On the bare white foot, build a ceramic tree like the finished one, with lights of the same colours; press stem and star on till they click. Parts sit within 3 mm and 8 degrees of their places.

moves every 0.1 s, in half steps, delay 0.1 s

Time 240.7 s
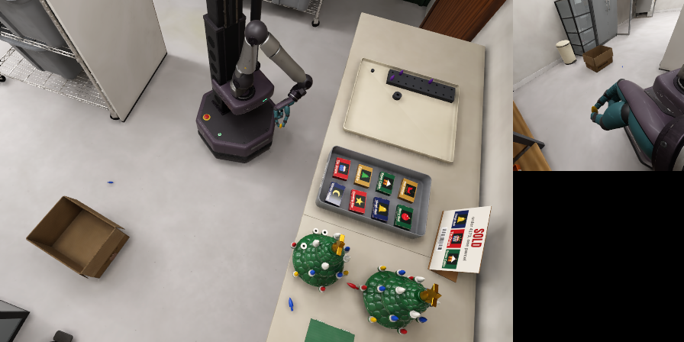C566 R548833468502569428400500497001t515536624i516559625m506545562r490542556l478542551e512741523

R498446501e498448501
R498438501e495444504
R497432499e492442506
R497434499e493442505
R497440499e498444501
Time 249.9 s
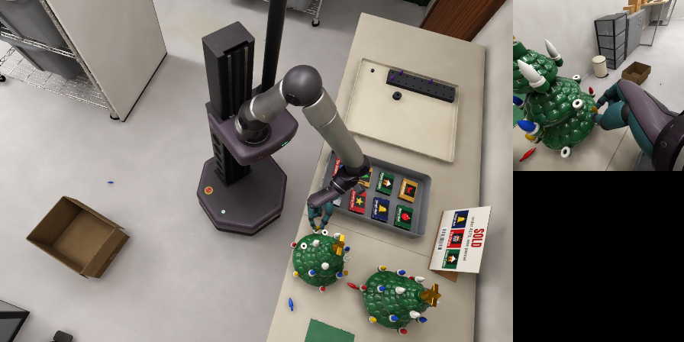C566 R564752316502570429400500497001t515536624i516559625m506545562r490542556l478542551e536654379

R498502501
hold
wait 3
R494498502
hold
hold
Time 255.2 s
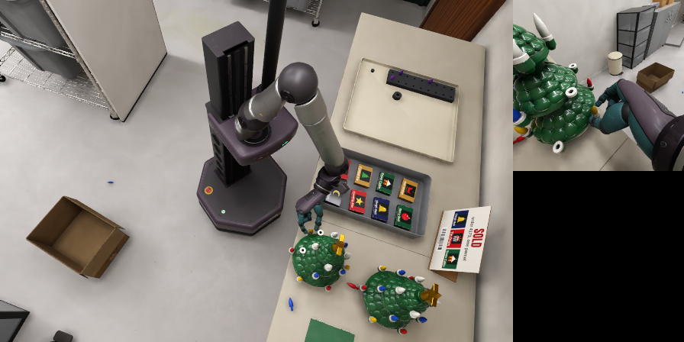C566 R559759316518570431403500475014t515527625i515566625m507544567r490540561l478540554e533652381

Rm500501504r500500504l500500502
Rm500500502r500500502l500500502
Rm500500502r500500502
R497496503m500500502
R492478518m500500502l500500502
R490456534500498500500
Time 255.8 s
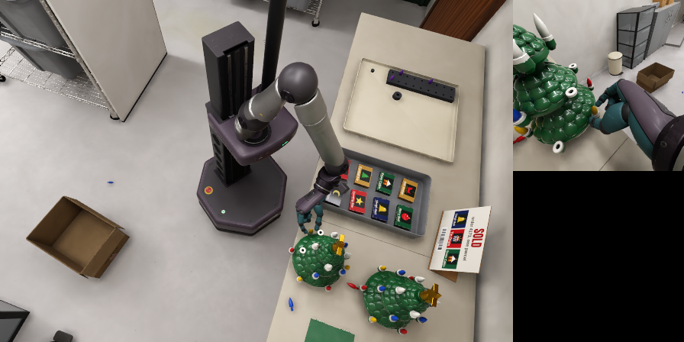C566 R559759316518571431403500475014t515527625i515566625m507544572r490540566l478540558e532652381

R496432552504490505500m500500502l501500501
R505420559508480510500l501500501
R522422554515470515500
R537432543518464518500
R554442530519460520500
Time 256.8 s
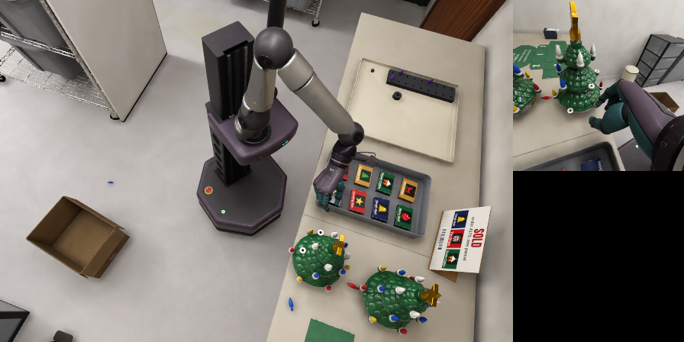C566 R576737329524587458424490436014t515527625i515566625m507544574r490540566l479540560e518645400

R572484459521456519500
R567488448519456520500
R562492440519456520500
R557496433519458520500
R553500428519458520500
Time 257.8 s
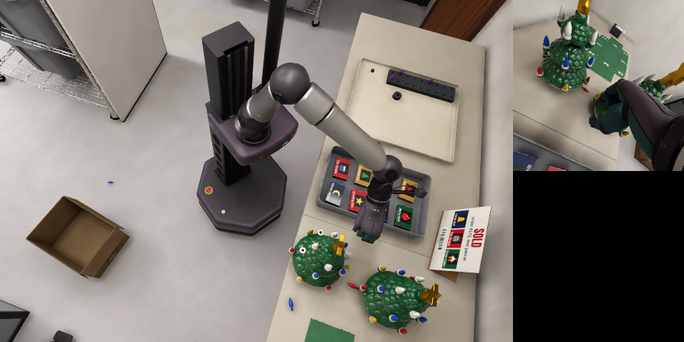C566 R601737304510599496475499403014t515527625i515566625m507544574r490540566l479540560e529653376

R520504455
R509502475501496502500
hold
hold
hold
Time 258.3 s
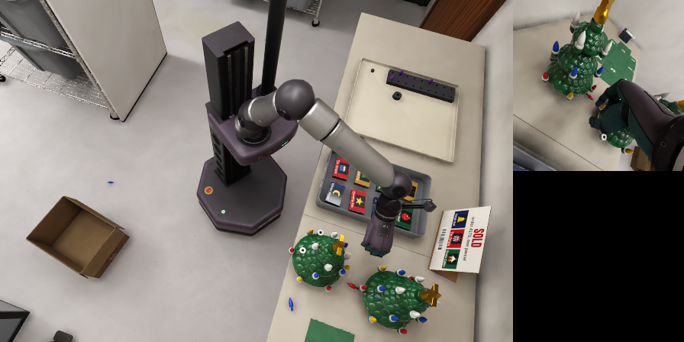C566 R603738298508600499479500402014t515527625i515566625m507544574r490540566l479540560e531656371

hold
R495506487
R491512473
R486522462
R485526459
R483530459501502497500
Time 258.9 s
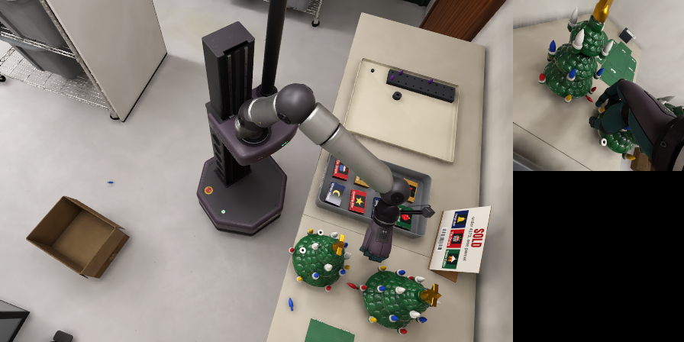C566 R602741293508600499479500402014t515527625i515566625m507544574r490540566l479540560e531658368

R481534460
R481538460503502497500
R483538459
R487536458504502500500
R488530455503502503500
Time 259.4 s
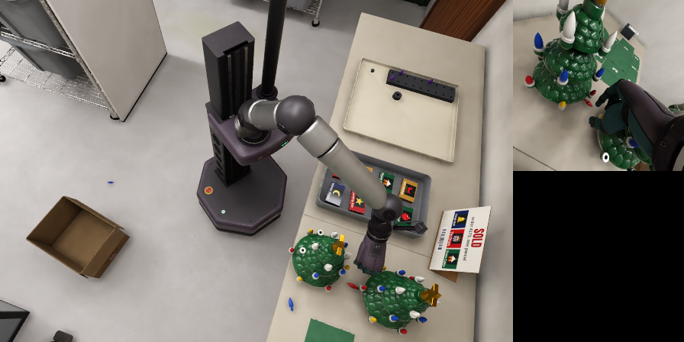C566 R599748285509600500478502402014t515527625i515566625m507544574r490540566l479540560e532662361

R485522454505500507500
R480514452506498508500
R477512451506500508500
R474516454507502506500
R477528460
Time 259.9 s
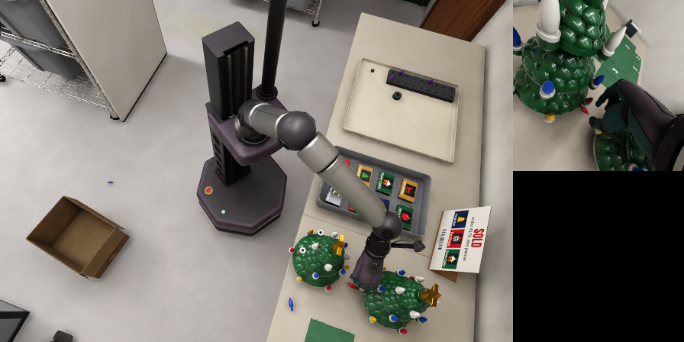C566 R596752275504600505478506403014t515527625i515566625m507544574r490540566l479540560e533668354

R479536465504502498500
R484546476503502501500
R489548485503502501500
R495546493502502504500
R497538499502500504500
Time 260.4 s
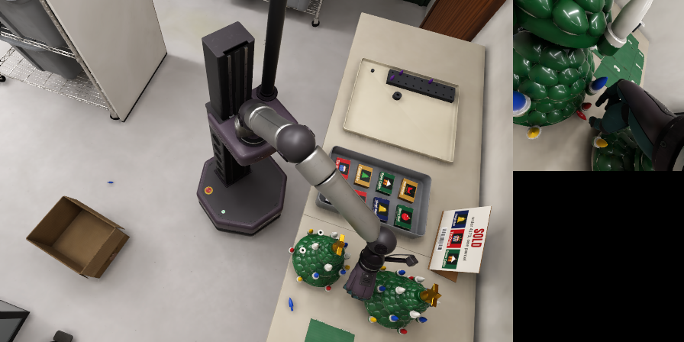C566 R593761270503600507476508403014t515527625i515566625m507544574r490540566l479540560e534673349

R498524501502500504500
hold
hold
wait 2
R499500503
R501504502
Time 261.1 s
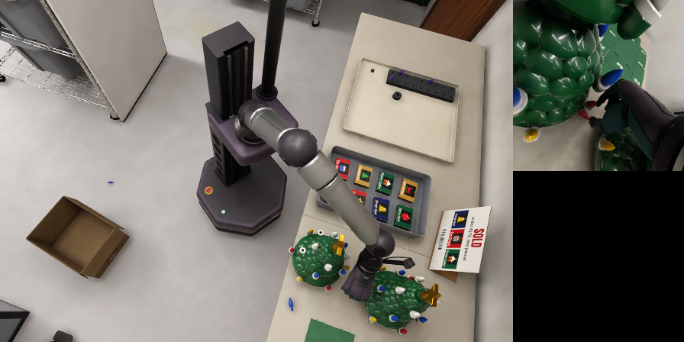C566 R593765270502600508476508403014t515527625i515566625m507544574r490540566l479540560e535675348

R501510502
R501512502
R501512502
R502512504500498500500
R502512504
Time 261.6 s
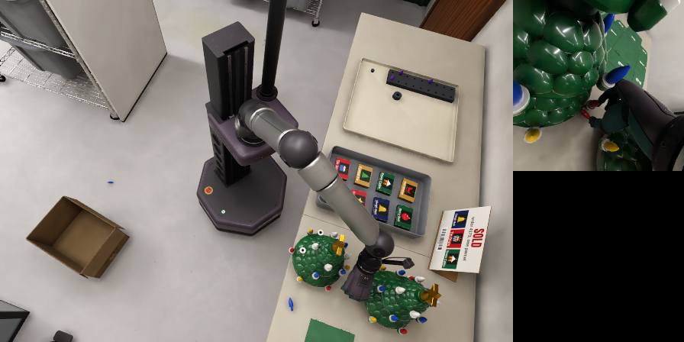C566 R593767270501600508476508403014t515527625i515566625m507544574r490540566l479540560e536676347

R502512504
R501512502499498498500
R501512502498498496500
R503512501496498495500
R503510501496498495500
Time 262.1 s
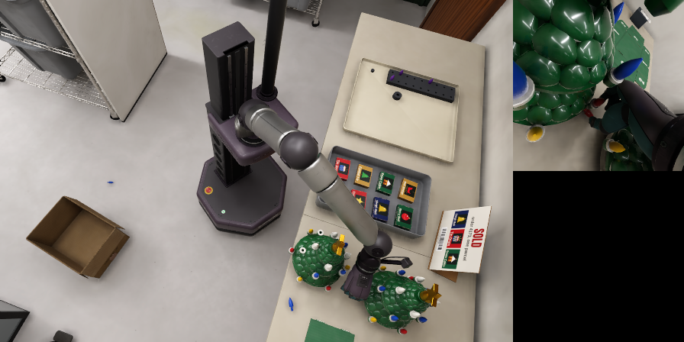C566 R594770270503600507478508403014t515527625i515566625m507544574r490540566l479540560e536677347

R503510503495498493500
R503510503495500493500
R502510504
R502510504498502494500
R502510504498502494500e506500504
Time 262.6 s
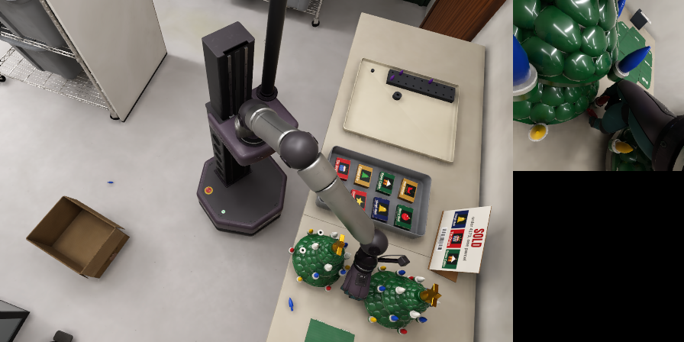C566 R595772271506600504478506403014t515527625i515566625m507544574r490540566l479540560e536676347

R500512504500502494500e505500502
R500512504500502494500
R499512503500504494500
R499510503
hold
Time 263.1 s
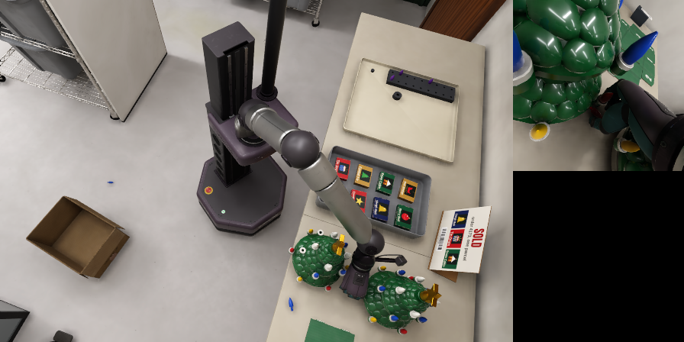C566 R595775271511599504476506403014t515527625i515566625m507544574r490540566l479540560e537676347

hold
hold
Rt500506500i500496500
hold
Rt500506500i500496500
Rt500505500i500495500
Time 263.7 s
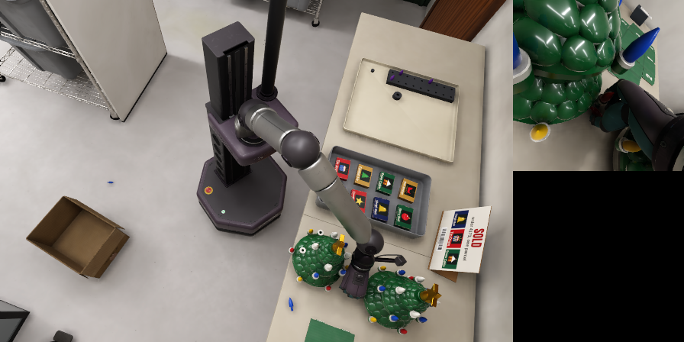C566 R595775271511599504476506403006t515532625i515563625m507544574r490540566l479540560e537676348

Rt499505500
Rt500505500i501495500
Rt500503499i500497499
Rt501508497i501491497m500499498r500500498l500500498
Rt502513495i502486495m500500497r500500497
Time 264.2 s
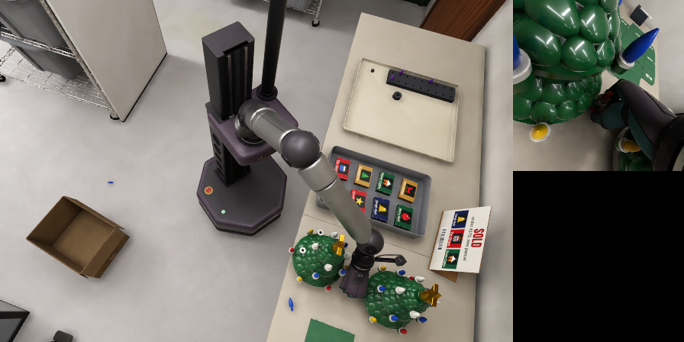C566 R595775271511599504476506403002t515536625i515560625m507544574r490540565l479540559e537676347

Rt502514495l501500497
Rt502514495i503486495m500500497r500500497
Rm500500497r500500497l501501498
Ri502486495m500500497l500500498
Rm500500497r500500497l500500498
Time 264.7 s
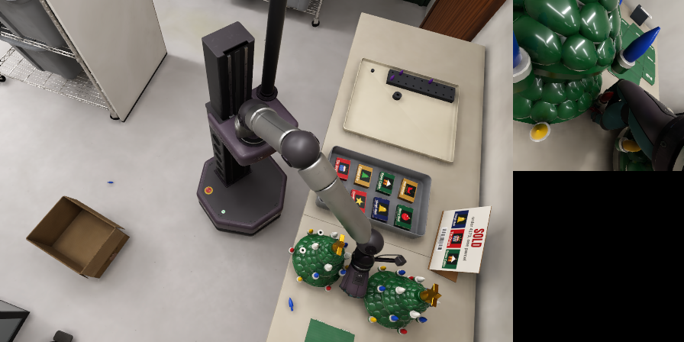C566 R595775271511599504476506403000t515537624i517560625m507544569r490540561l479540555e537676347

hold
Rm500500497r500501497l500501498
R496498502
R495492498498496505500m500500497r500501498l500501498
R492486497497492514500
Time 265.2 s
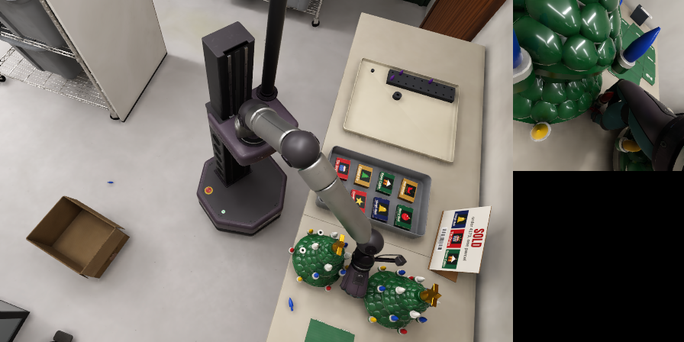C566 R595775271510599504477506403000t515537624i516560625m507544565r490541557l478541552e537676348

R490480496495488519500m500501498r500501499
R488478498497488523500
R486478504499492524500
R486478508503496523500r499501499l500501499
R488478512507500521500
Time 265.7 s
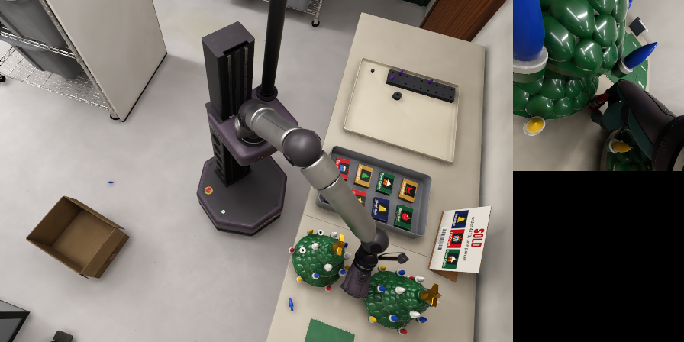C566 R592771271495600503482502402001t515537624i516560625m507545563r490542556l478541551e538676349

R486476514510502520500
R486474508512502514500
R486472502513500510500
R487468495511500506500
R490464491508500503500
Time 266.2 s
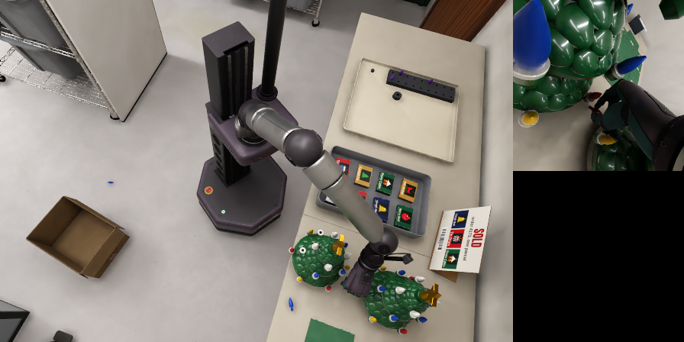C566 R590766272485598510481507402001t515537624i516560625m507545563r490542556l478542551e538676348

R494462490507500501500
R497460493
R500458496501500497500
R505456502498500496500
R511456511497502493500
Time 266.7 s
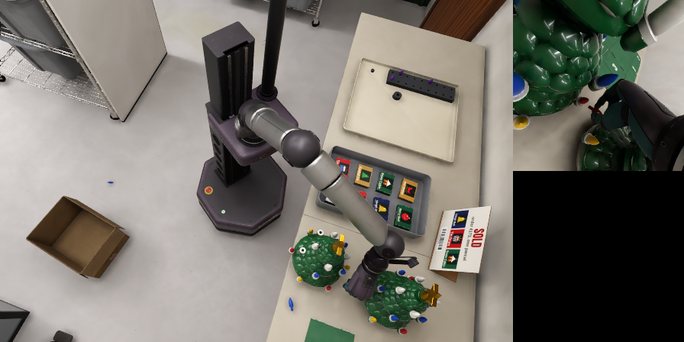C566 R589758271485598513481510402001t515537624i516560625m507545563r490542556l478542551e537675348

R514458518494504490500
R520466528490506487500t503514495r500501500
R525474535488506486500
R527482543487504484500
R524488548489504483500
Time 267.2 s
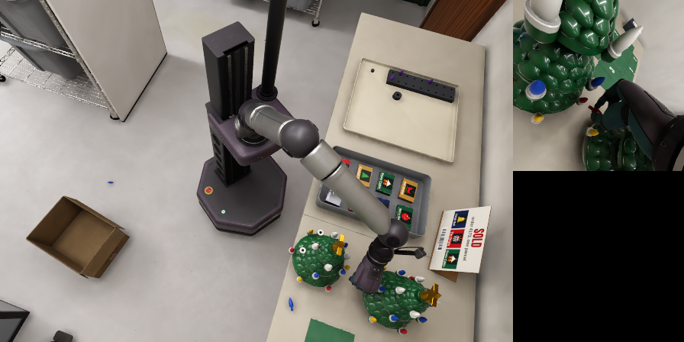C566 R594752276494600507479505402001t515537624i516560625m507545563r490543556l478542551e535669354

R519490557491502484500e495464541
R516488560493500488500
R517490562496498491500
R524496562497494493500
R534506560498492494500
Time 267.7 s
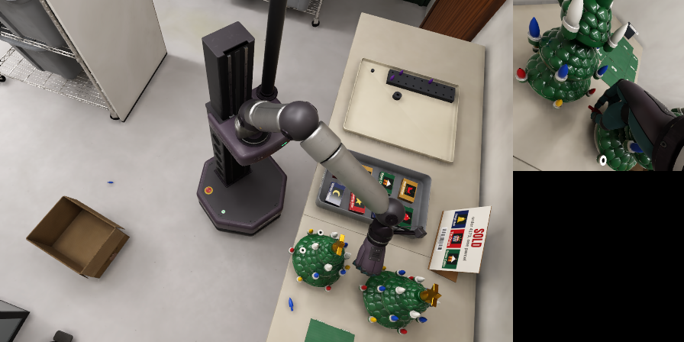C566 R599750287503600502479502402001t515537624i516560625m507545563r490543556l478542551e534662362

R542514558498490494500
R548522554498488494500
R554528551498488494500
R559536547498488494500
R560544544498486494500
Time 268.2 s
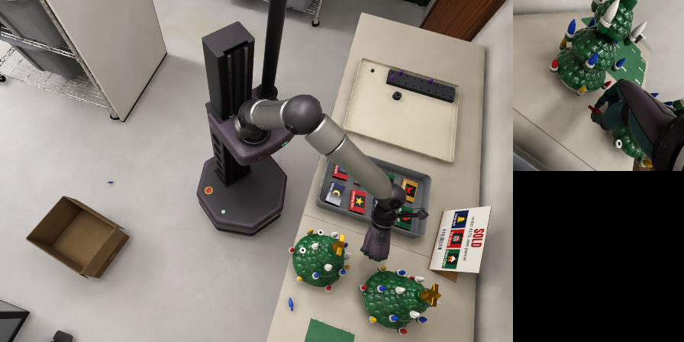C566 R610755298506600500487501401001t515537624i516560625m507545563r490543556l478542551e538662364

R558554541498486494500
R554564536498486494500
R542572528498490494500
R527574519e544530490
R515566511
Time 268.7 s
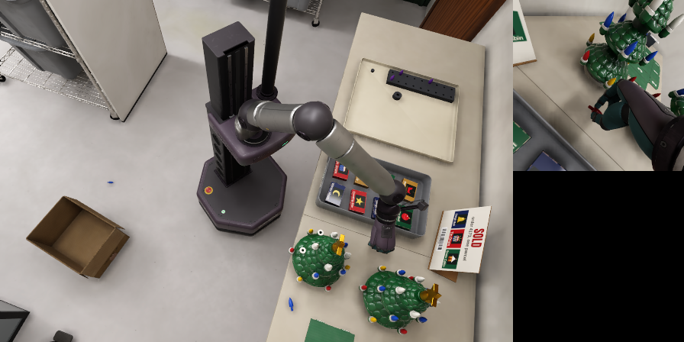C566 R620768305509600499496500400001t515537624i516560625m507545563r490543556l478542551e546667362

R507550506
R501530502
R498514501
hold
hold
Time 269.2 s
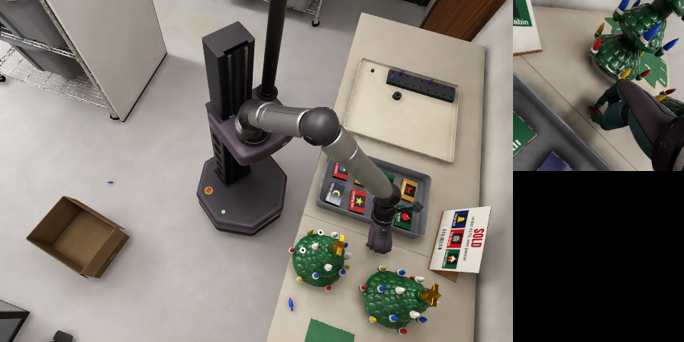C566 R621775305510600499496499400001t515537624i516560625m507545563r490543556l478542551e549670361

hold
hold
Rt502507498i501493498
Rt500499500i500499500
Rt500498500i500502500
Rt500496500i500504500
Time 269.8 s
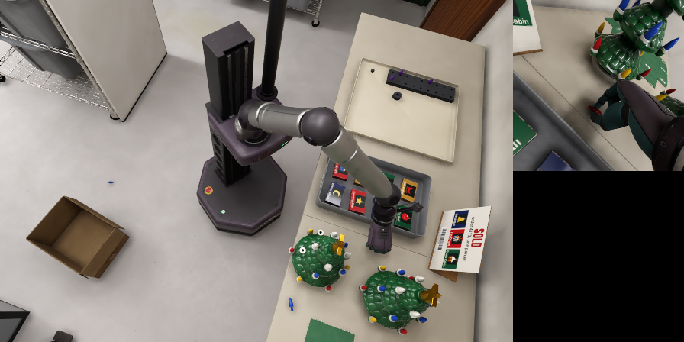C566 R621775305510600499496499400004t515535624i515561626m507545563r490543556l478542551e549670361

Rt500492500i500507500m500500502r500499502l500499501
Rm500499506r500497503l501497503
Ri500502500m500499504r500499505l501498506
Rm499499507r500499504l501498505
Rl500500502
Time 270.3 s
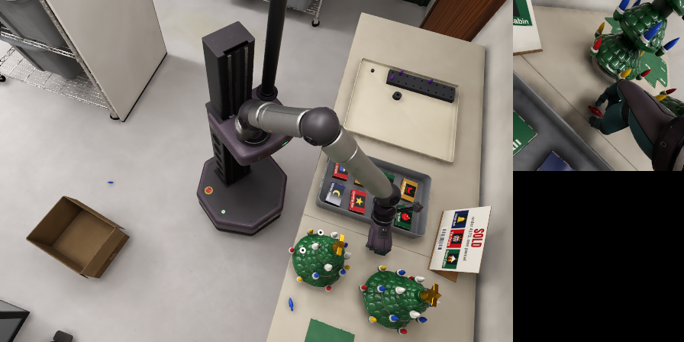C566 R621775306510600499496500400014t515527624i516567626m507544569r490541561l479539556e549670361

Rm499500505r500500502l500500502
R496498500501500491500m500500502r500500502
R492496501497502477500m500500502r500500502l501499502
R487496501496506465500r500500502l501500502
R486496502495508457500r500500502
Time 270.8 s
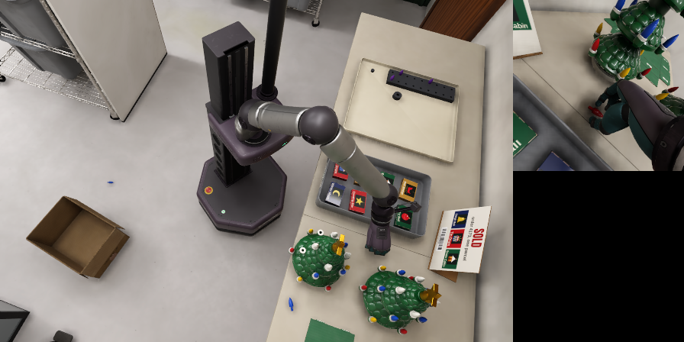C566 R621775305519598498495499400014t515527624i516567625m506543574r490541564l479539559e547668363

R487498501496508454500r500500502
R487500501495508452500
R486502504498508453500
R486504504498510453500
R487506505498510453500
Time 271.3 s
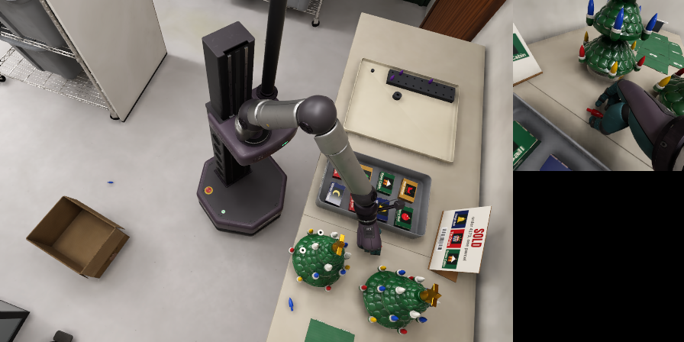C566 R620774305549587493488498401014t515527624i516567625m506543574r490541566l479539559e546665366

R491506504497510451500
R494502502496506458500
R499498503i499500500
R501496502498502486500
hold
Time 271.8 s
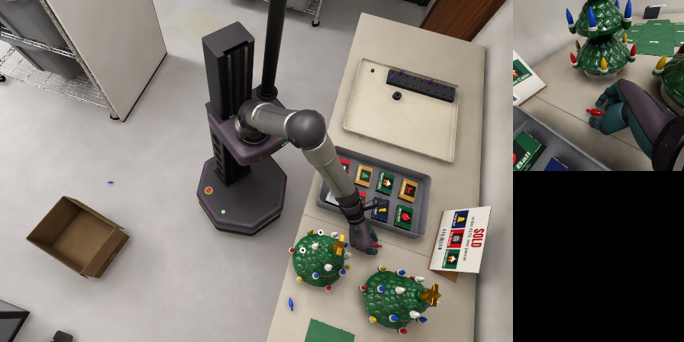C566 R620775306568572489484500401014t516527624i515567626m506543574r490541566l479539559e539668357

hold
hold
hold
R498500501t499505500i500494500
R498502501
Rt500505500i501494500
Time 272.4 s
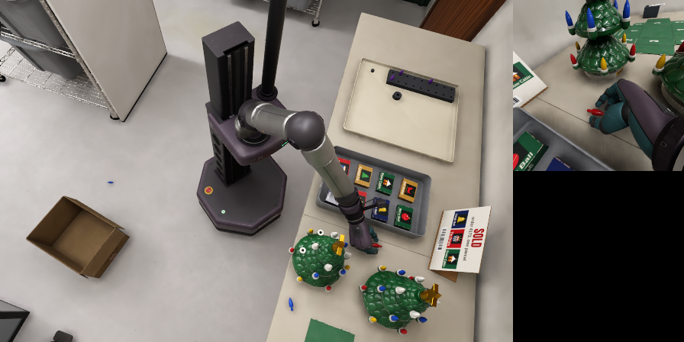C566 R620775306569572488483500401008t515530624i515563626m506543574r490541566l479539559e539668357

Rt500504500i501494500
R498500501t500504500i501494500
Rt500504500i501494500
Rt500503499i500496499
R498496501t500508497i501491496m500500498r500500498l500500499
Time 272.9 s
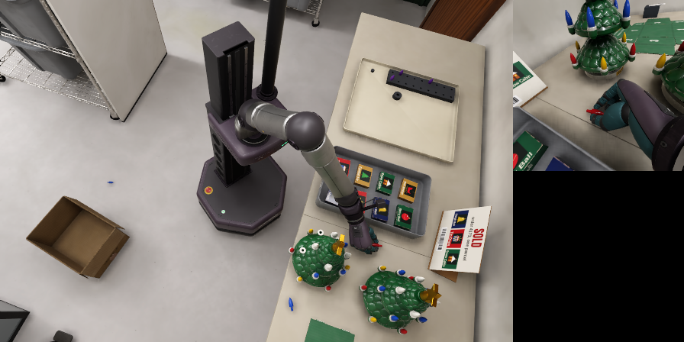C566 R620775305569572488483500401003t515533625i516558627m506544574r490541566l479539559e539669356

R499472503501498502500t501514495i502486494m500500497r500500497l500500497
R498448505498496505500t501515495m500500497l501500497
R496434506494492518500t501510497i501491497m500500497r500500497
R496438506490486528500t501506498i501495498m500500497r500500497l501501498
R496446506489482537500m500500497l500500498
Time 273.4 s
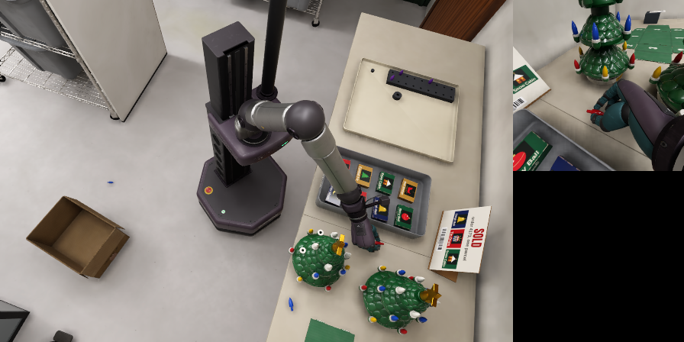C566 R619767306563577489487496401002t515534624i516557625m506544570r490541562l479540556e539662365

R493454505488480540500m500500497r500500497l500500498
R492458506487480542500m500500497r500501498l500500498
R490460506487480542500
R488462507485480543500
R483466507485480543500
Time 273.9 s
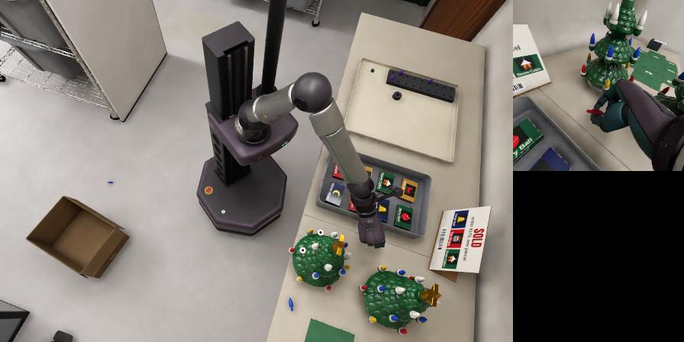C566 R617759307540591488503486401002t515534624i516557625m506544566r490541559l479540553e542656379

R480470508487480542500
R476474510488478544500
R474478511488478544500
R473478509488478544500
R472480510487480542500
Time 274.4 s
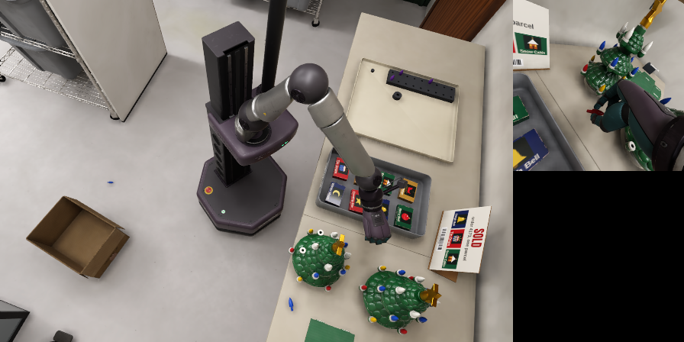C566 R612754309513598484523481405002t515534624i516557625m506544566r490541559l479540553e539654382

R472482510485480543500
R472486510485480543500
R472488510485480543500
R469490509487480542500
R469490509487480542500
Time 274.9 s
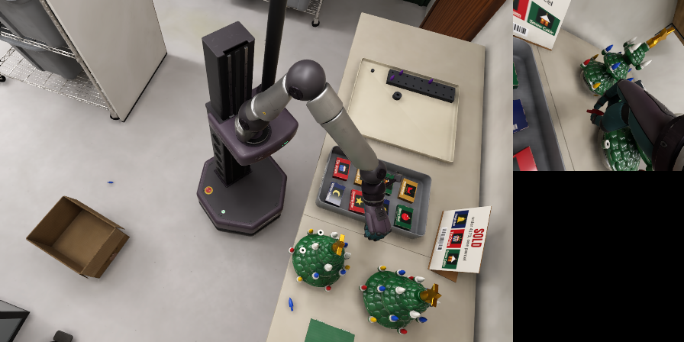C566 R605751310486596474542482411002t515534624i516557625m506544566r490541559l479540553e538653384

R467490509488480544500
R468492507488480544500
R466494508487480542500
R466496506487480542500
R466498506485480543500
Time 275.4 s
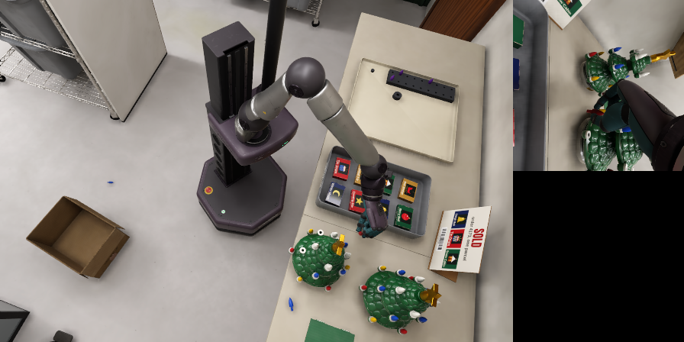C566 R598750311463585462559489420002t515534624i516557625m506544566r490541559l479540553e538652385

R462500503487480542500
R449506497488482538500
R435510490491486530500
R433514485493492520500
R441516483498496510500
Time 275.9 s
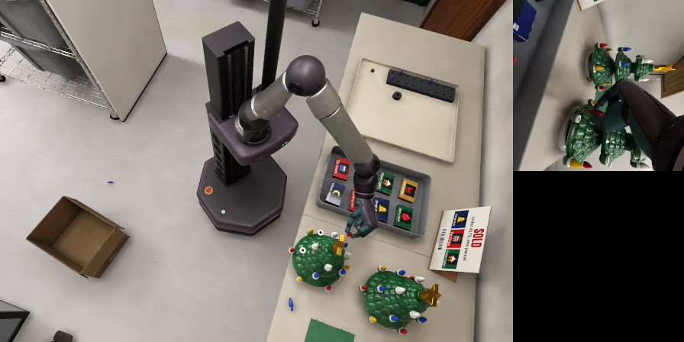C566 R589750310450571451569499427002t515534624i516557625m506544566r490541559l479540553e538652386

R460514488
hold
hold
hold
hold
R499510498498500496500
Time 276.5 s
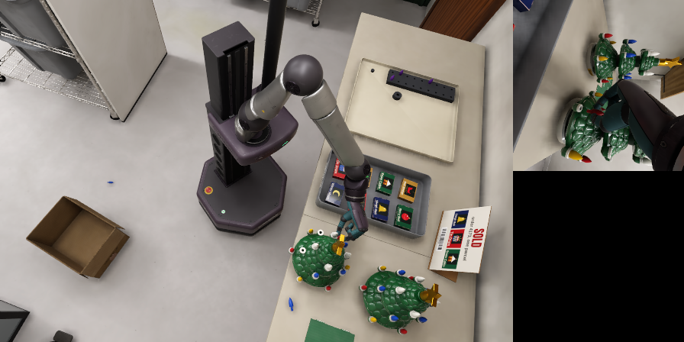C566 R583752308448570450569500428002t515534624i516557625m506544566r490541559l479540553e536651386

R500520500495500493500
R500524500
R498520501
R498516501
R498514501
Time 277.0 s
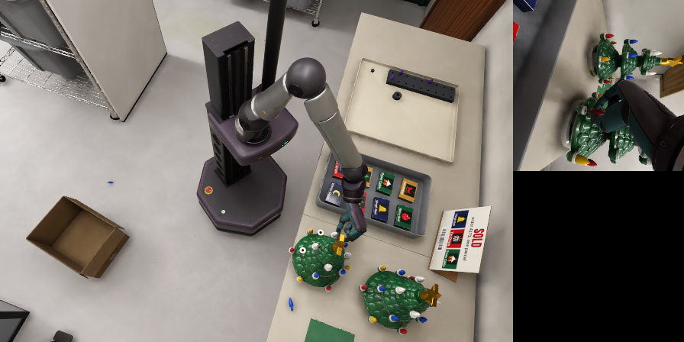C566 R583756308450570449569497428002t515534624i516557625m506544566r490541559l479540553e539653384

hold
Rt502506499m500500499r500501499l500501499
hold
hold
hold
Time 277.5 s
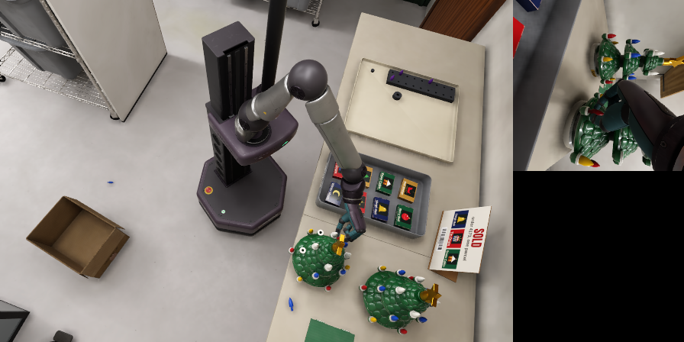C566 R583758308450570449569497428003t515533624i516557625m506544566r490542558l478541552e539653384

hold
R497498499
hold
hold
R497504499
R497510499
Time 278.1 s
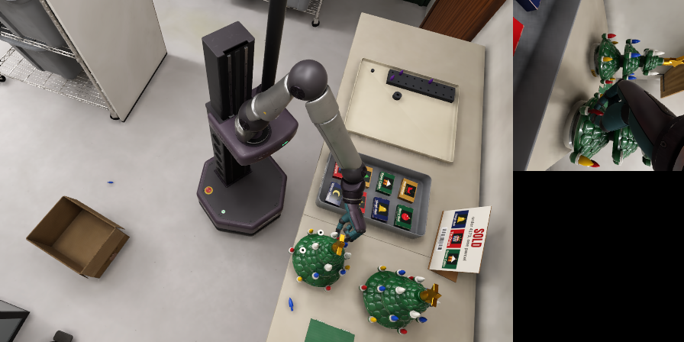C566 R583758308450570449569497428003t516533624i516557625m506544566r490542558l478541552e539653384

R496510500
R496506502
R496502502
hold
hold
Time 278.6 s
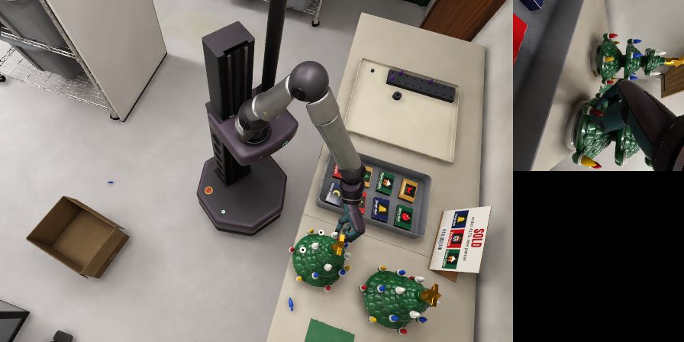C566 R583759308450570449569497428002t516533624i516557625m506544566r490542558l478541552e540654383

hold
R497502499t500505498i500496499
Rt500502500i500499500
Rt500499500i500501500
Rt500497500i500503500
Rt501495500i500505500
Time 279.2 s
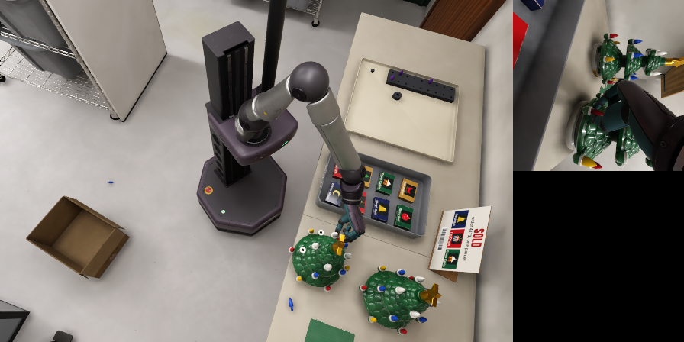C566 R583759308450570449569497428004t516533625i516558626m506544566r490542558l478541552e540654383

R499496503t500492500i499509500m500500502r500498503l500499502
R508478514t499495500i499507500m500501504r500499505l501498503
R519456529501500497500t499498500m500500504l500499505
R520432554504506494500m500501504r500500503
R512418575509514490500t500501500m500500502r500500502l500500503
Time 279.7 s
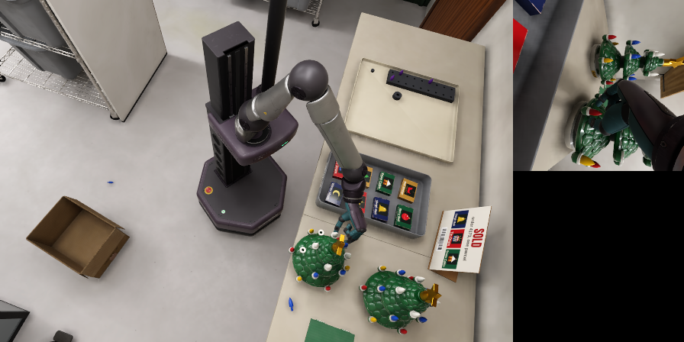C566 R585756310450570449569497428015t515526624i515567625m506544569r490541563l478539557e538652386

R492418594515522485500m500500502r500500502
R469426604520528481500m500500502r500500502l501500502
R449440608523530477500
R441452603523530477500m500500502r500499501
R444468584518526482500
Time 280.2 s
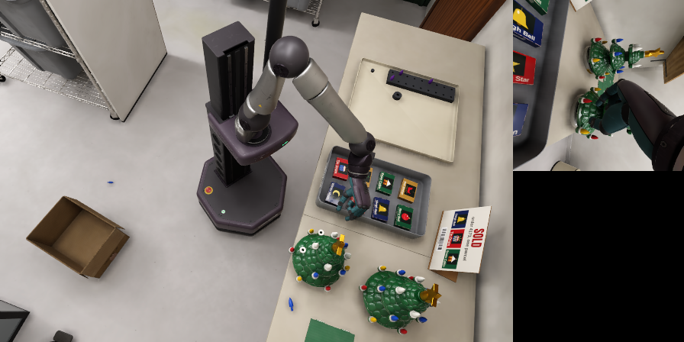C566 R582741330453581465556497417015t515526624i515568625m506544572r490541565l479539560e522645400

R456480562514520488500
R472490536508512492500m500499501
hold
hold
hold
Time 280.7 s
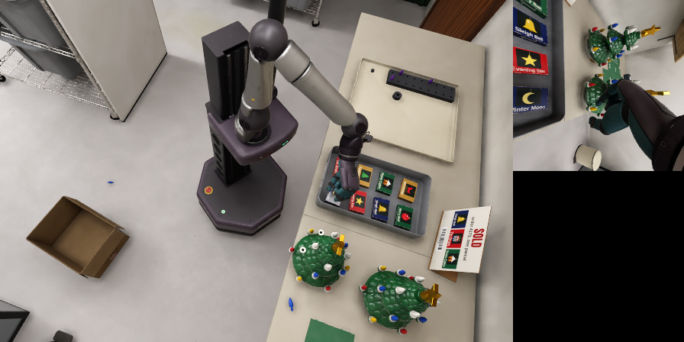C566 R575738340456587476547500412014t515526624i515568625m507543574r490540566l479539560e514644406

hold
B496498496
B486492486
B473484473
B461477461
